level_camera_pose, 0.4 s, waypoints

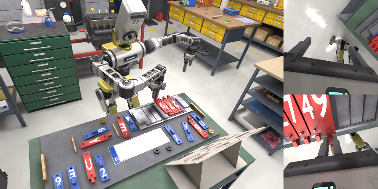R 147 782 943, -5 100 -5, -88 -7 -47, 14. L 400 675 1187, 0 100 0, -55 0 -83, 110. Base. Camera 860, 4 63 77, 100 -7 0
R537696486495600495412493453014 L600669547500600500445500417110 B500500500

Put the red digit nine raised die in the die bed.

R537696485495600495412493454000
